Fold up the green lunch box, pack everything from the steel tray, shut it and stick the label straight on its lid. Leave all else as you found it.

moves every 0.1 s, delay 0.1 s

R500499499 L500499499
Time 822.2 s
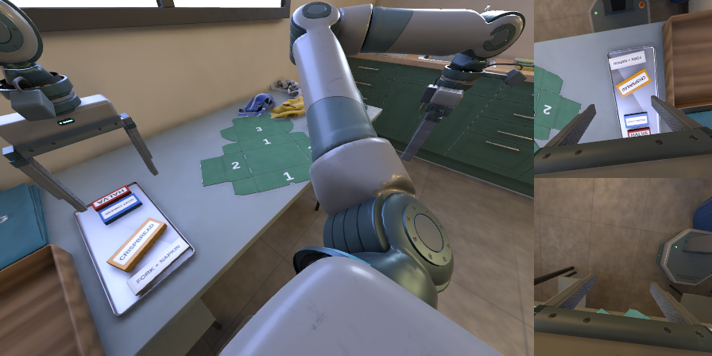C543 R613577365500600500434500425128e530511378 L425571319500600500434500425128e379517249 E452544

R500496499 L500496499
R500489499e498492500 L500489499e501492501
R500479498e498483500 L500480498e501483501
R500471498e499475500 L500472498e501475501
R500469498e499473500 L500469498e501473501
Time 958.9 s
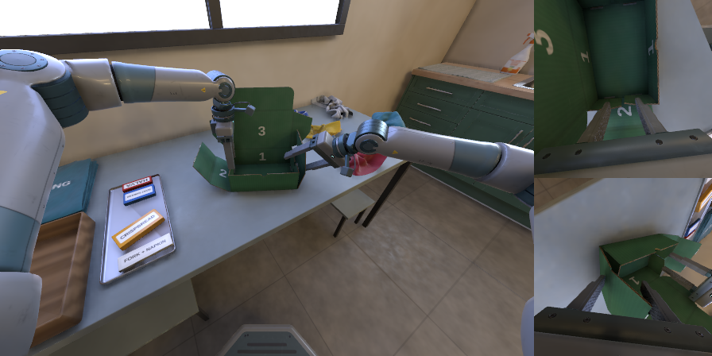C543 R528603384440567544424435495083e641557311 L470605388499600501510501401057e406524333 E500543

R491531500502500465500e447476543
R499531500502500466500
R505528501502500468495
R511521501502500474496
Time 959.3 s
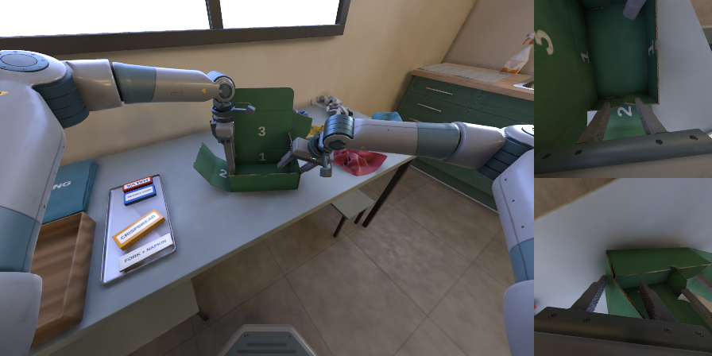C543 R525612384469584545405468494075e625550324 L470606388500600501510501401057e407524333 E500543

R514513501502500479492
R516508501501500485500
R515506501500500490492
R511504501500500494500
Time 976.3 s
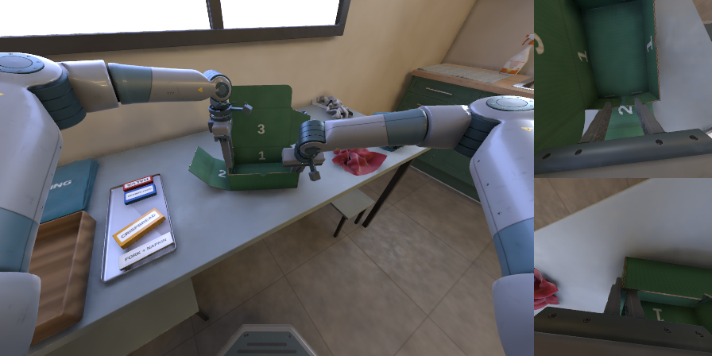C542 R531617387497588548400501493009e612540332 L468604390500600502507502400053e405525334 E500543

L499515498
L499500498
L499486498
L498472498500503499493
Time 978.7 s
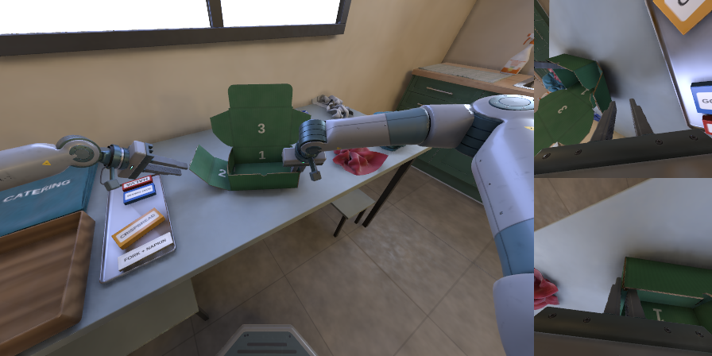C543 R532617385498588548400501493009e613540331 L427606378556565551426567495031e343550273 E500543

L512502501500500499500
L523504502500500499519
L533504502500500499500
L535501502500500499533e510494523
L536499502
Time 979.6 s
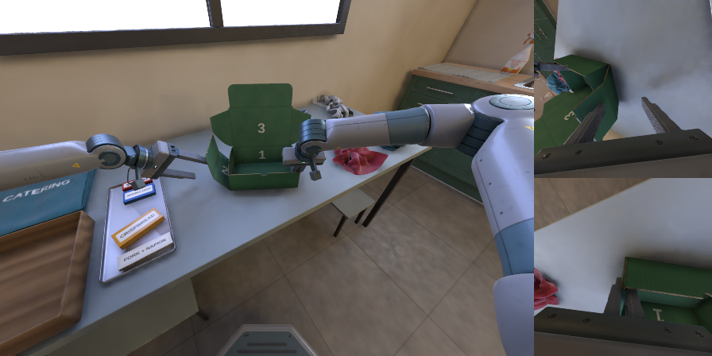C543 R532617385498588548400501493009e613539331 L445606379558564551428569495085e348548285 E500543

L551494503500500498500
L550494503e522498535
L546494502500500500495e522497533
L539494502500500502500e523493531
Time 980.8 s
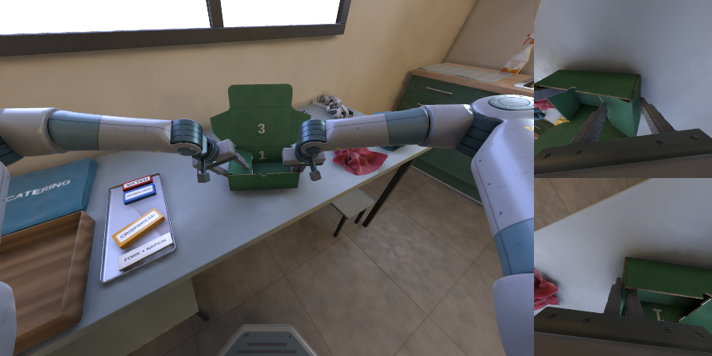C543 R531617385498588548400501494009e613540331 L476611381527583549406534493073e380537321 E500543

hold
hold
R500509499
hold
hold
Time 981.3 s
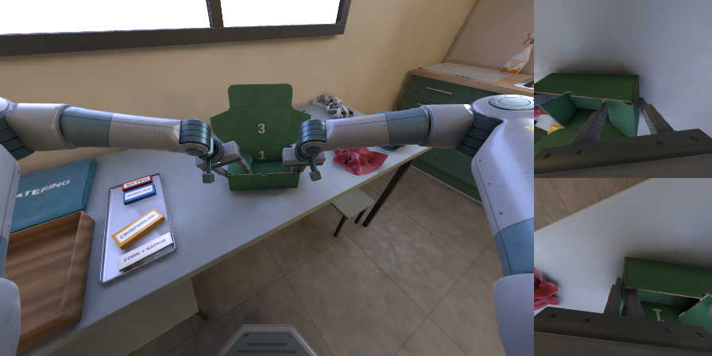C543 R532617385498588548400501494009e613540331 L476612381523584549405530493071e382536322 E500543

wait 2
L500505500499501503500
L498507500499501507490
L496509499499501512500
L495509499499501514490
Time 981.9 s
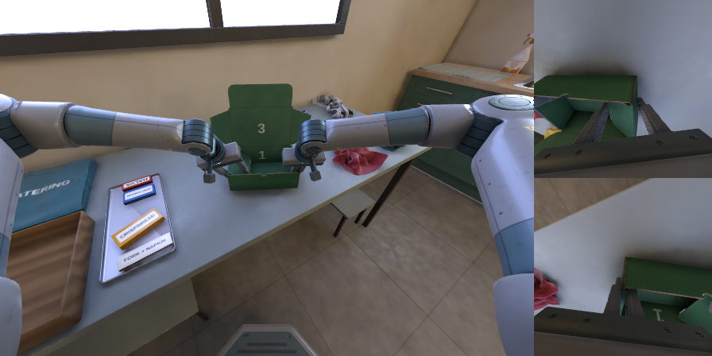C543 R532617385498588548400501494009e613540331 L475613381519585549403525493062e384535323 E500543

L493511499498500514490
L493512499498500513490e521491511
L492511499498500510486
L492509499499500508490
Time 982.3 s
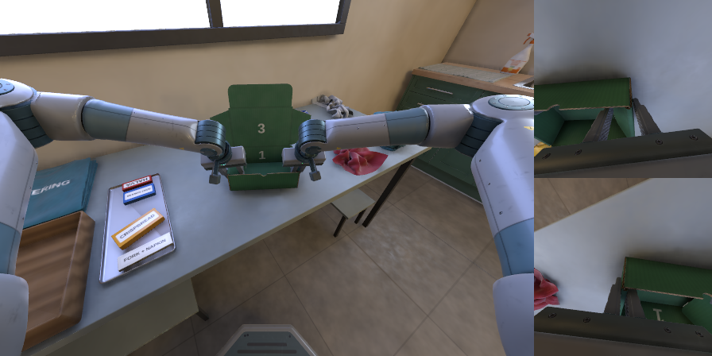C543 R531617385498588548400501494009e613540331 L473615381506588548401511493046e391532327 E500543

L491507499499500506490
L489505499499500505492
L491504499499500504490
L492504499499500503471
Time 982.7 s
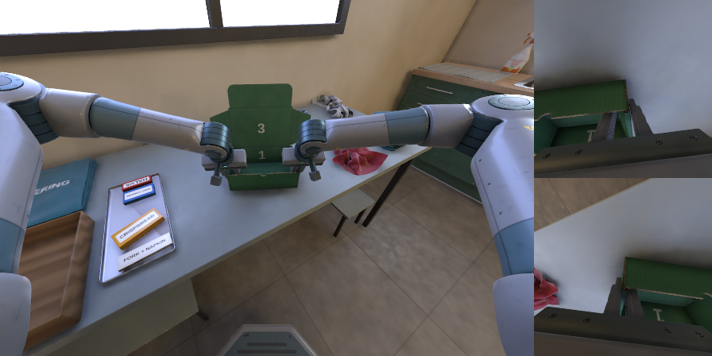C543 R531617385498588548400501494009e613540331 L471617381499588547400502493026e394530328 E500543

L493504499
hold
hold
hold
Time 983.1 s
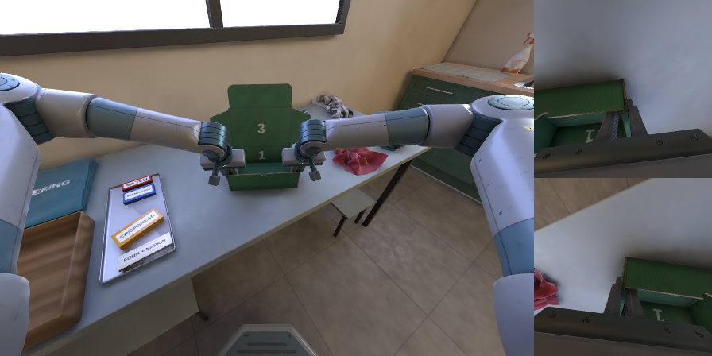C543 R531617385498588548400501494009e613540331 L470616381499588548400503493018e393530328 E500543

L497504499
L500503500
L500502500
hold
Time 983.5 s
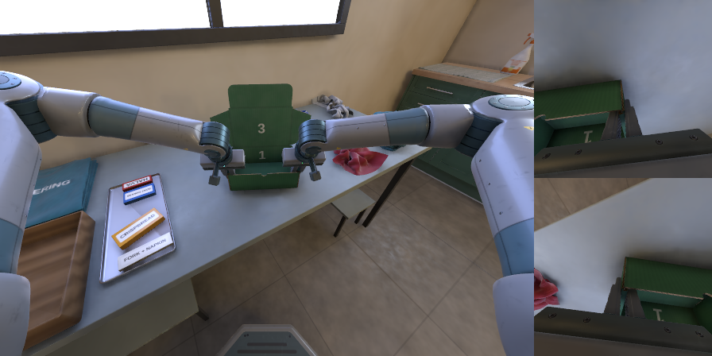C543 R531617385498588548400501494009e613540331 L469616381497588547400500493008e394530328 E500543

hold
R500507500 L500505500
R500505500499499500521 L500507500
hold
R500501501500500500500 L500508499
hold
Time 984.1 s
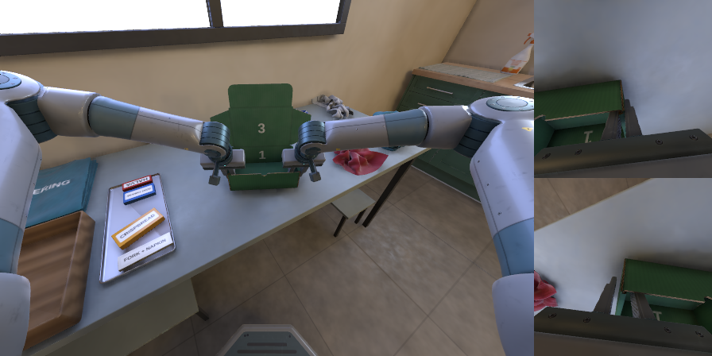C543 R531618385498588547400501493030e613540331 L469616381497588547400500493008e394530328 E500543

R500496498
R501484493
R501470487500500500504
R502456478e507471491
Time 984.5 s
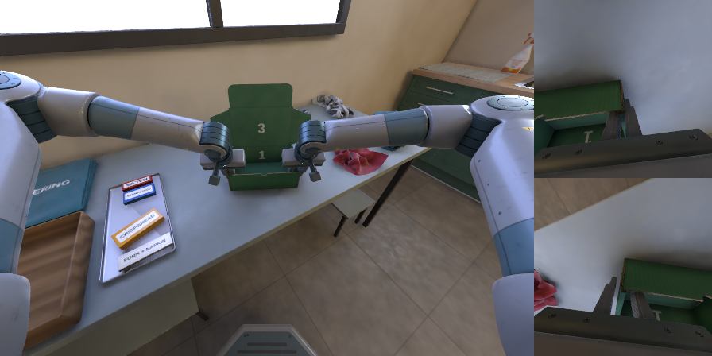C543 R531617385498588547400501493030e613539331 L469616380497588547400500493008e394530328 E500543

R500451474499503501500e504467491
R489460485494518506496e484473502
R476474501487535511491
R465485515483548514500
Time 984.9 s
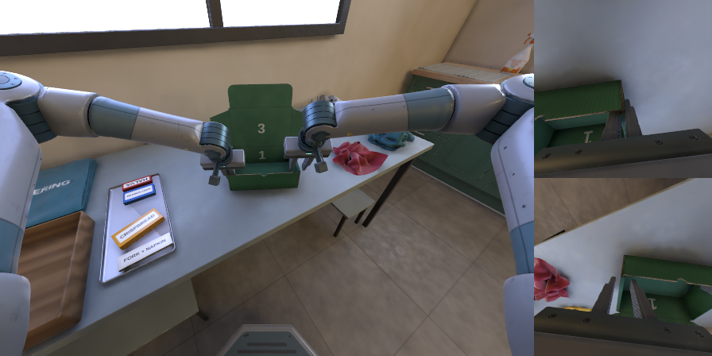C543 R531602378498589546400499499030e614530328 L469617381497588547400500493008e394530328 E500543

R461488519481553516496
R459488519481554516500
R458488518481554517495
R457489517482554517500
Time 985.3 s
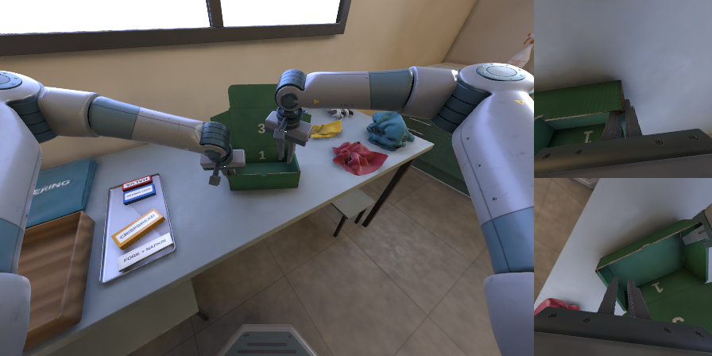C543 R519597383503597525418488556021e596529336 L469617380497588547400500493008e394530328 E500543

R455489517483553516493
R447492513486544513500
R438496509489534510492e441507508
R428501503492524508500e435505505
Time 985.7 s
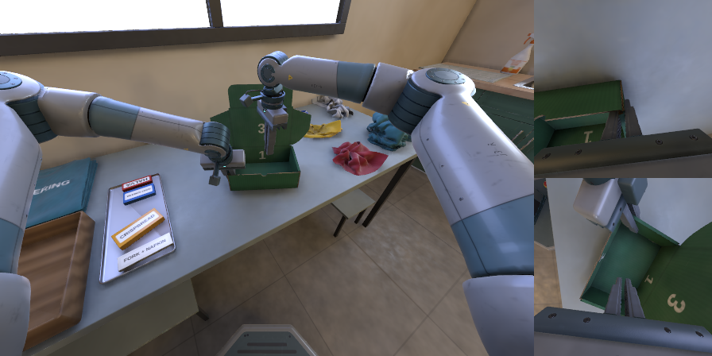C543 R503594389494600504467494594008e579532340 L469617380497588547400500493008e394530328 E500543

R425506499495518506500e432508503
R431517497497511504500
R443526497
R464529498 L500508499
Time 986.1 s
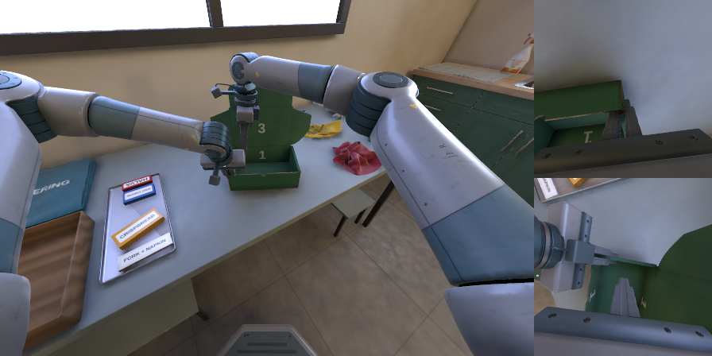C543 R482595389488599498490501600000e557534341 L469617380497588547400500493008e394530328 E500543

R484525499 L500510500
R497520499 L500511500
R501520500 L500512500
R501523500
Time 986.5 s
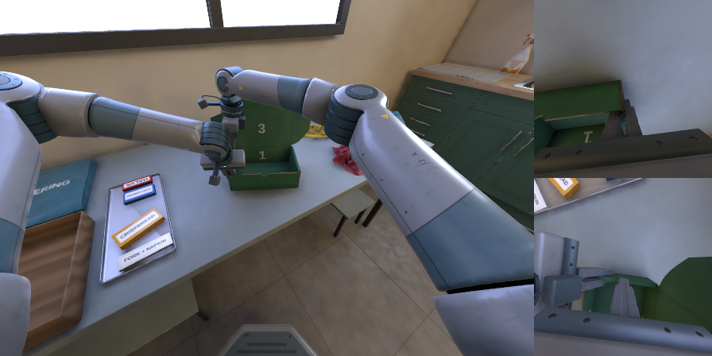C543 R470602389487599498493501600000e549538342 L469617380497588547400500493009e394530328 E500543

R500525500
R500526500
R500527500
hold
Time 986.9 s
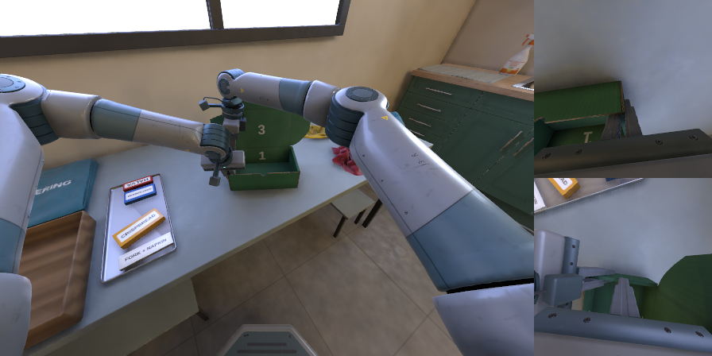C542 R470603390485599499493500600000e549540343 L469618382497588547400500494009e394531330 E500543

hold
hold
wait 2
R500512500 L500507499
R500497500 L500506499500500500521
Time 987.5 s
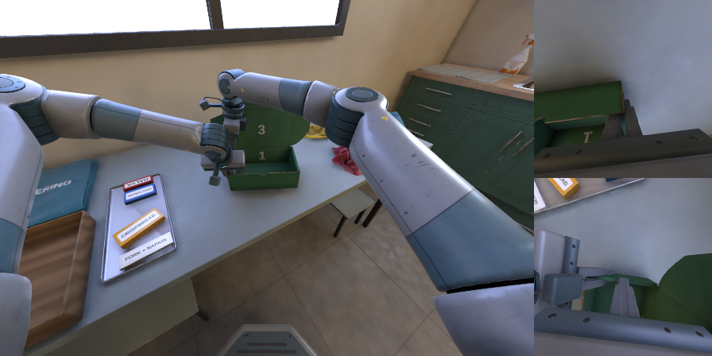C542 R470603391485599499493500600000e549540343 L469618382497588547400500494009e394531330 E500543

R500483500
R505470500500499500510 L499503498500500500522
R525462498501499504508 L500482492
R549464496501500508506 L501465483
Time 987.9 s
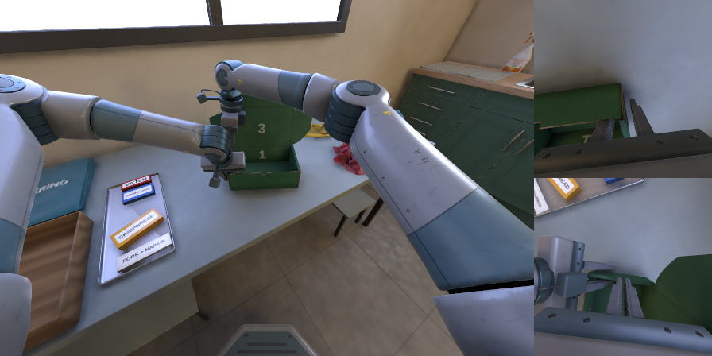C543 R470599389486599498493502600006e549536340 L469619380497588547400500494032e394531327 E500543

R567471498500500512500 L503453476
R573474500499500513506 L502449471499500501507e494467486
R573476501498500513500 L493449466498502501500e485467479
R572475500498500513506 L481454460496505501509e473471471
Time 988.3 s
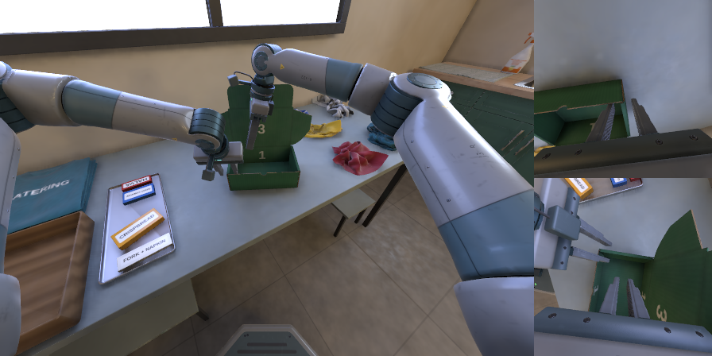C543 R491588389473596498493500600018e573533341 L469604372497588547400500494039e392523324 E500543

R571475500499500513500 L469467450494508500500e458484463
R571474500499500513507 L460481442492510500510e450495457
R571474502499499514500 L456490436491512501500e443502451
R569472505498499516507 L454494434490513501508e444508447
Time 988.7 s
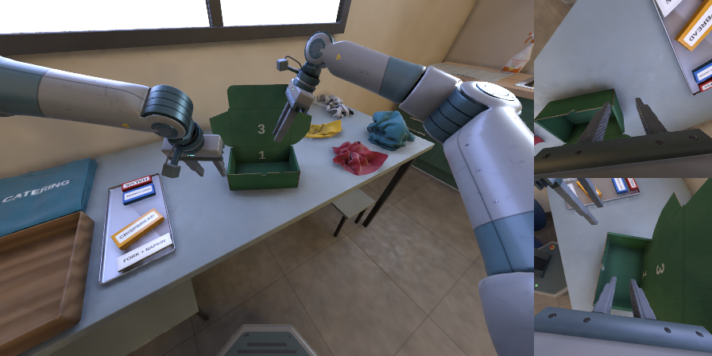C543 R515579390459591497493500600031e600536335 L459593356501591542400500503058e379515313 E500543

R565469510497500524500 L452496434490513501500e444514442
R560465516497500532505 L449498438489514502503e445521439
R550465525497500536500 L443503450486519504500e449528439
R539468532497500536500 L438508463482525506500e458532446
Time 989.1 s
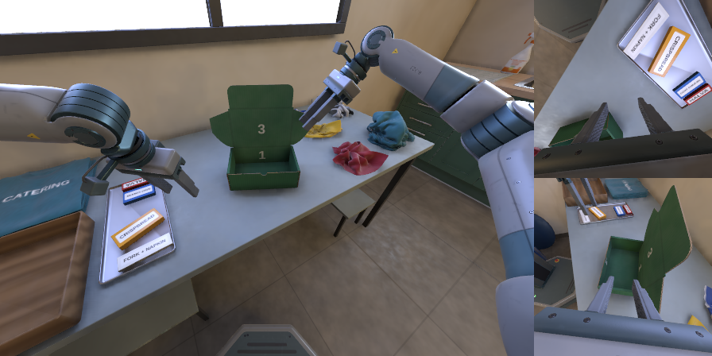C543 R537568394434575495492500600043e619542327 L443591335506595531402500519069e360519293 E500543

R520478538498500526500 L440513477482525506500e471529459
R502489541 L446517487484522506500
R488497541500500505500 L453518492487518506500
R484500534 L453523494489516505500
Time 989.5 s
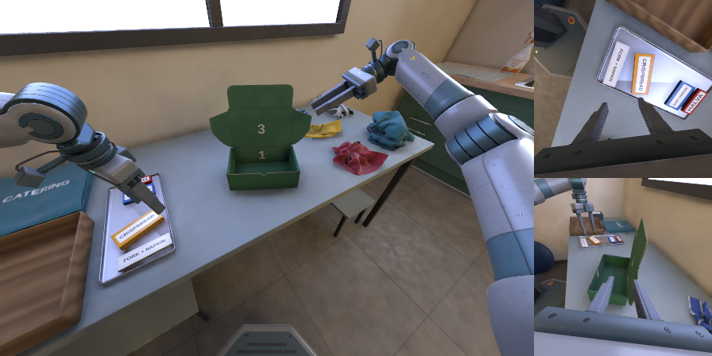C543 R544561405416554493492501600043e616548329 L425595328506599513410500543069e348529277 E500543

R488501521 L448531495492514505500
L450535495494511504500
L466526496
L484512497
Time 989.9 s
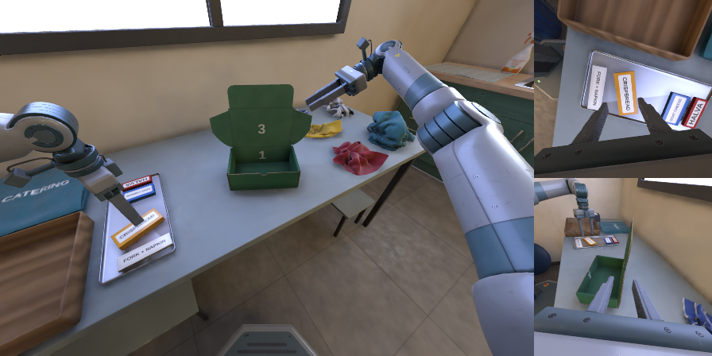C543 R541562414415553493492501600043e602545336 L407606326502600500419501559069e344537269 E500543

hold
L500500500500500501500
hold
hold
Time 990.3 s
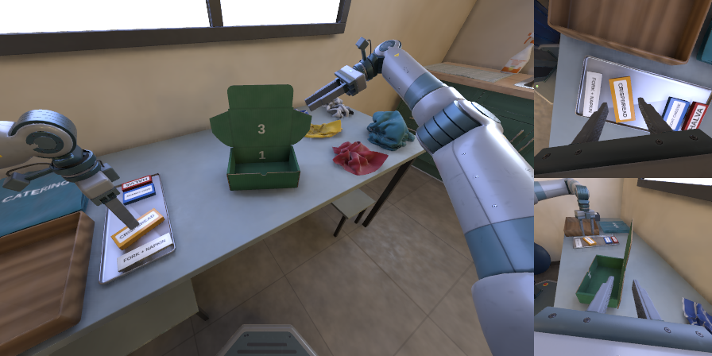C543 R540562414416553493492501600043e602545336 L405608325501600500420501560069e342540267 E500543

hold
L501498499
R502499497 L502498499
R502499496
hold
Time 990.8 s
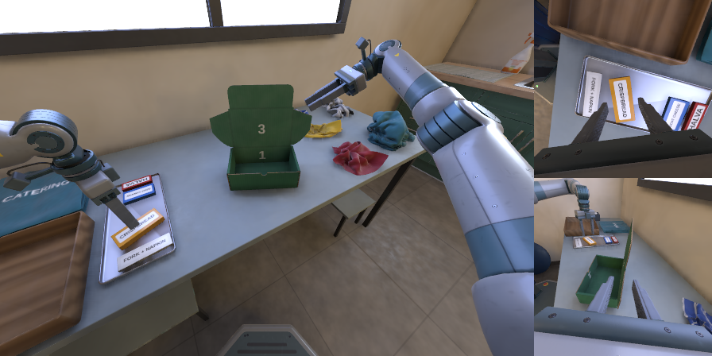C543 R540562414416553493492500600043e602545336 L405608326501600500420501560069e343540267 E500543

hold
hold
L503518500500500501500e502499509
L505535501e502501511
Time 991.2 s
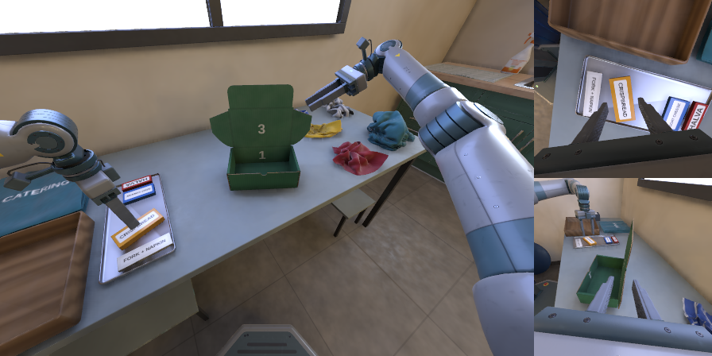C543 R541562414416553493492501600043e603545335 L405608326501600500420501560069e343540267 E500543

L506542500
L504535499
L502519499
hold
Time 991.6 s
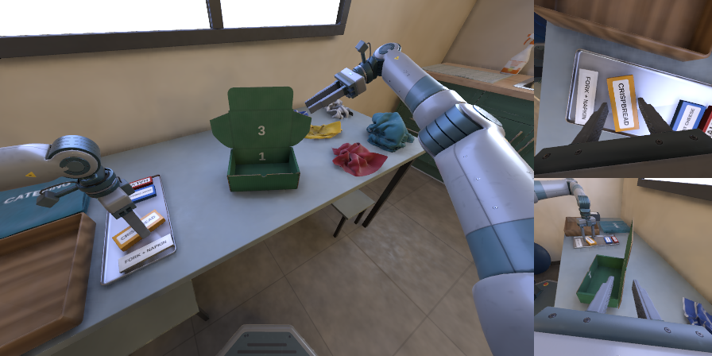C543 R541563414416553493492501600043e604546335 L406622326500600499420500560069e343542270 E500543

L500501499
L500500499501500500497
hold
L501499499500500500497
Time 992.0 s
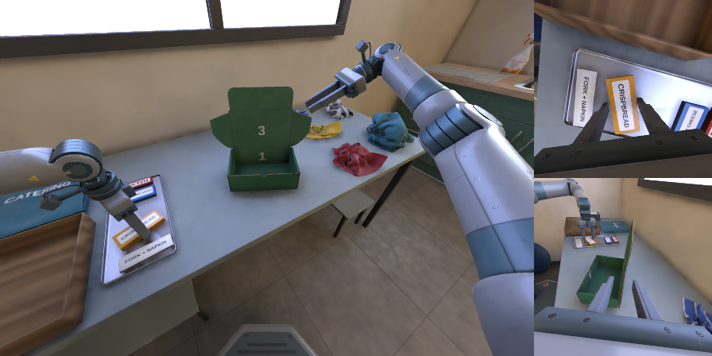C543 R541563414416553493492500600043e604546335 L406623326500600500420500560066e343543271 E500543

hold
L501499499500500500497
hold
L500499499500500500497
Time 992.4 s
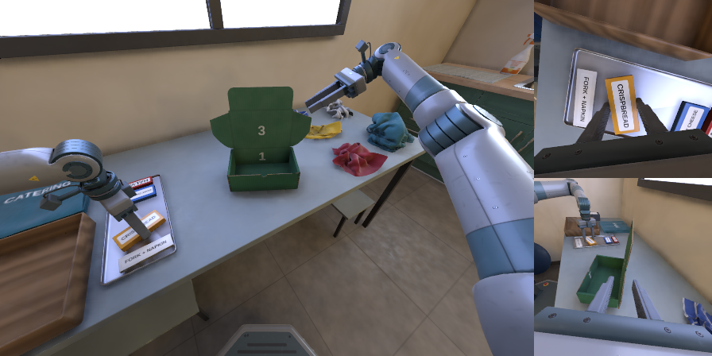C543 R541563414416553493492501600043e604546335 L406623326500600500420500560060e343543271 E500543

hold
L500499499500500500497
hold
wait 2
L501473500500499500497
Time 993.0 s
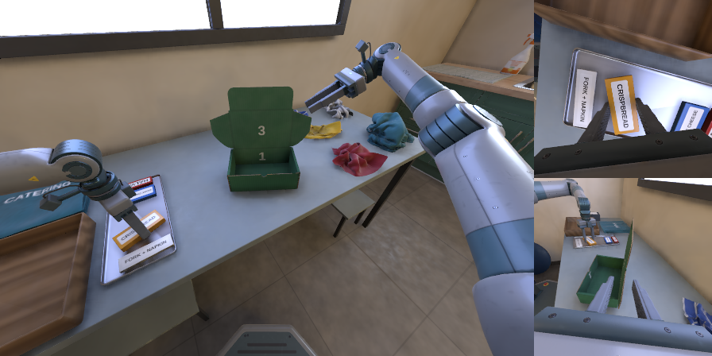C543 R541563414416553493492501600043e604546335 L406624326500600500420500560057e343543270 E500543

L501447500500497500500
L504426500500496500500e503475500
L509424499500494500500
L530439500500488500500
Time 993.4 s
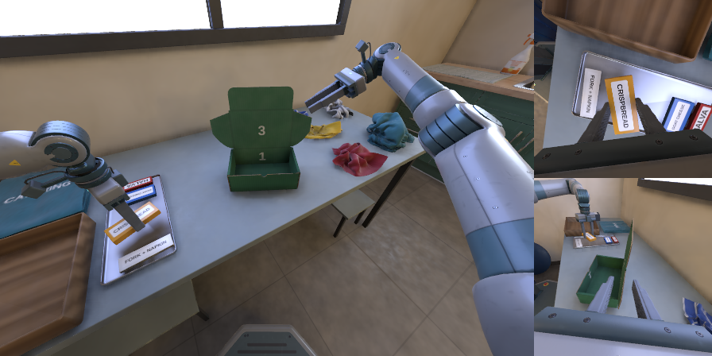C543 R541563414416553493492501600043e604546335 L406610326500600500418500558057e343540269 E500543

L551459502500482500500
L569477504499477501500e535460558
R502500499 L576487506499476500500e544459563
L577493512500477500500e550462564
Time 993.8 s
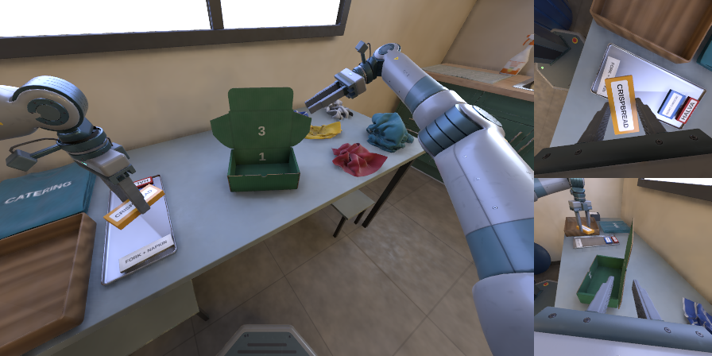C543 R541564414416553493492501600043e604546335 L420594327500600500409500542057e350529280 E500543

L574497521500478499500e556468563
L570500533500480499500e559476561
L565502543500481499500e562483558
L563504549501483499500e563490554
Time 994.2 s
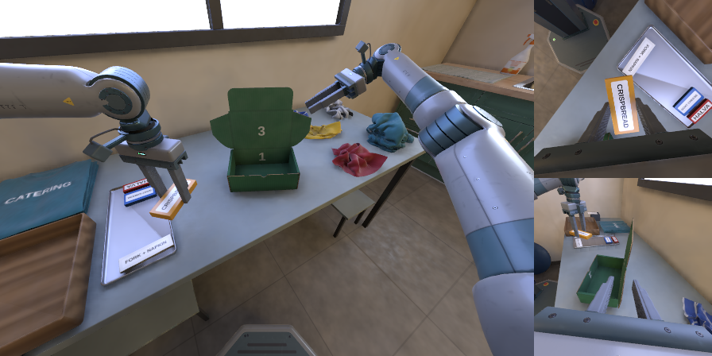C543 R541564414416553493492500600043e604546335 L445592333499600499401499517057e367516301 E500543

L561504551501484499500e563495549
L561503552501489499500e563499545
L560502552501493499500e564502541
L560502552e566505538
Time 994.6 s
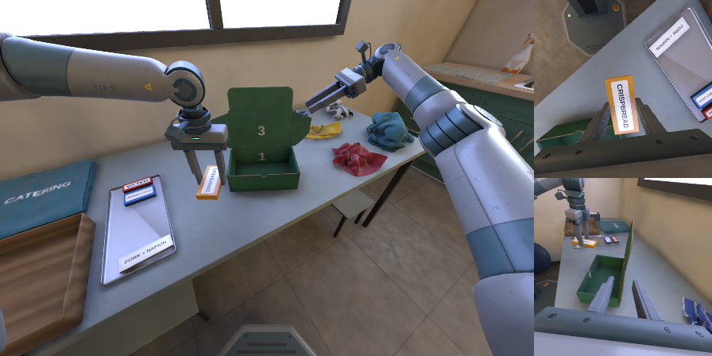C543 R541564414416553493492501600043e604546335 L463593348499600499400499500057e389513318 E500543

L560502552e567509535
L559502553501499499500e570512532
L559502553
L559502553502499500500
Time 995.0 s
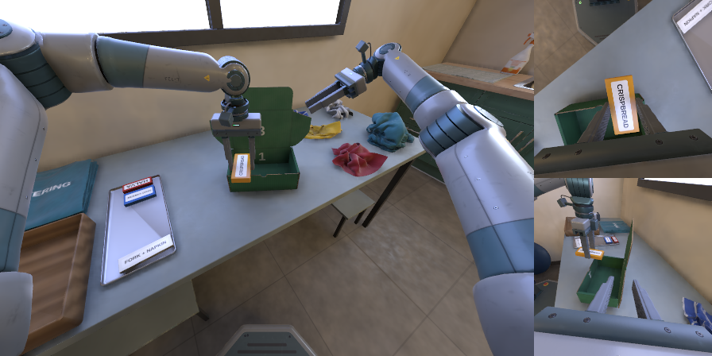C543 R541564414416553493492500600043e604546335 L486594368499600498400499495057e411514330 E500543

L558504551502499500500
L552516546
L543532539
L526552526
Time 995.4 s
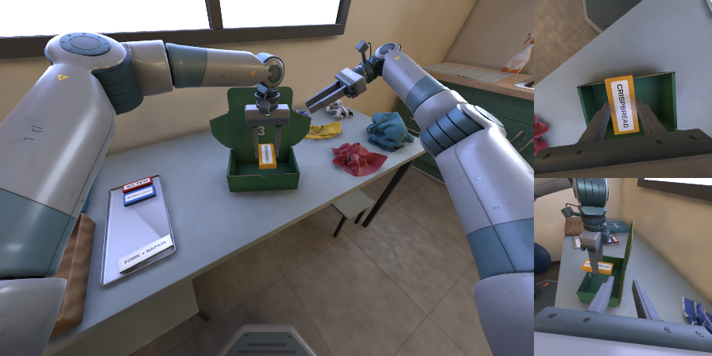C543 R541564414416553493492500600043e604546335 L506596385499600498400499494057e436520337 E500543

L511565514e519541509
L501565505e508538508
L498554501e504532506
L498534499e503522504
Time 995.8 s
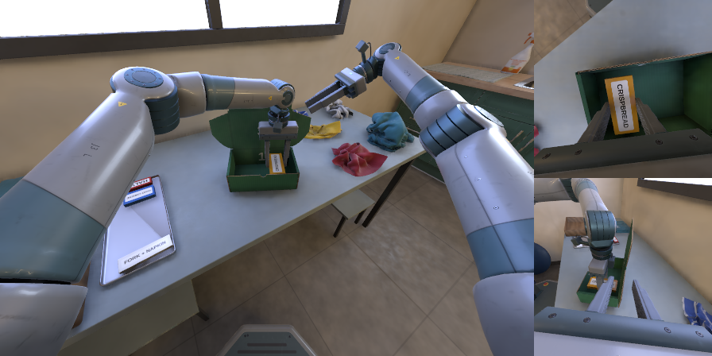C543 R541564413416553493492501600043e603546334 L513615391499600499400499494057e446533341 E500543

hold
hold
hold
hold
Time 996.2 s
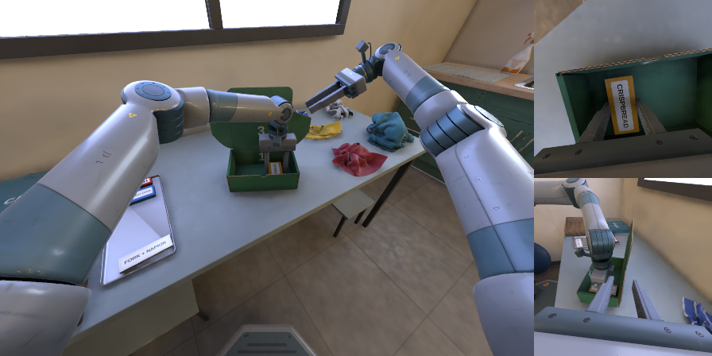C543 R541564413416553493492500600043e604546335 L513624391499600500400499494057e446537341 E500543

L499499500
hold
L499499499500499499512
hold
hold
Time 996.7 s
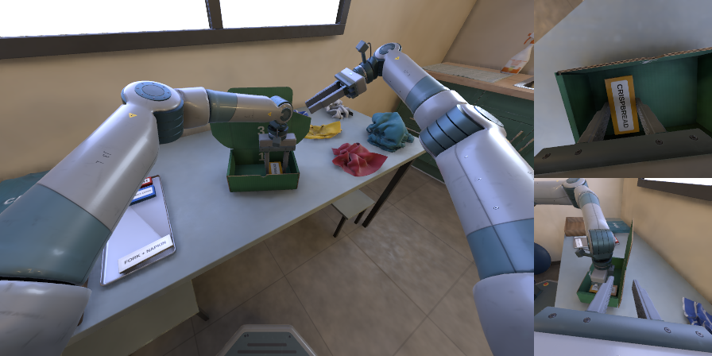C543 R541564413416553493492501600043e604546335 L513624391500600500400499494058e446538341 E500543

L499499499500500500500
L499489499
L499470499
L498448498
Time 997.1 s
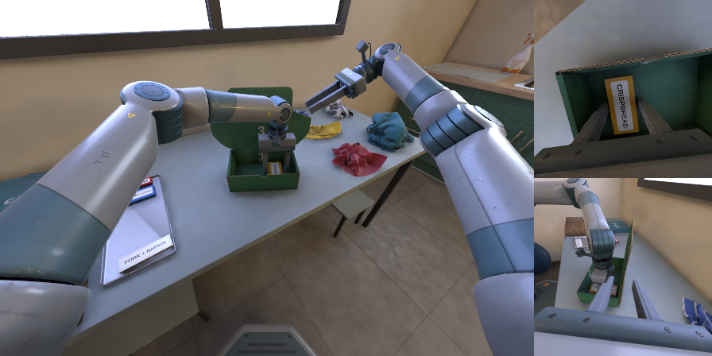C543 R541564413416553493492501600043e604546335 L512624391500600499400500493069e446537341 E500543

L497430496
L488431485500502500497
L473445468500505500500e464462489
L457466451499507500500e443467486
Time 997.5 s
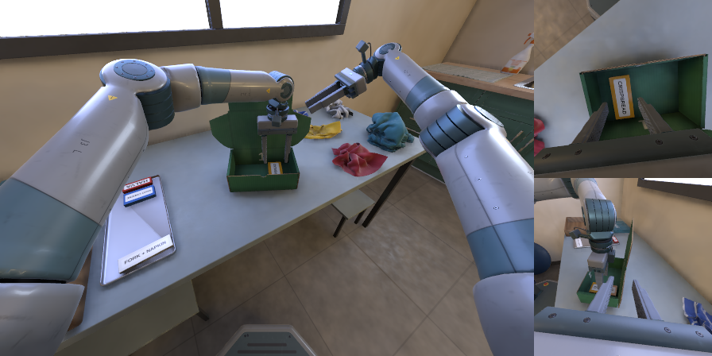C543 R541564413416553493492500600043e604546335 L511604390500600500400500494066e443526339 E500543

L447482441499509500500
L444492437498509500497
L443496435498509500500
L443497435498509501500
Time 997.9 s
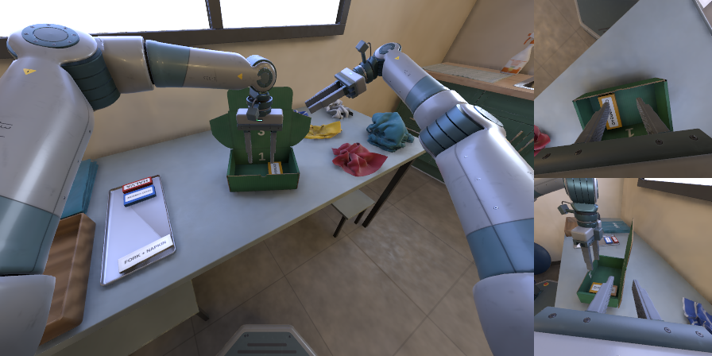C543 R541564413416553493492501600043e604546335 L499595376500600500400500502063e421516334 E500543

L443497434498509501500e436493472
L444497434498509501497e438495469
L444497434497509501500e439499467
R499499498 L443498434497509501497e440502464
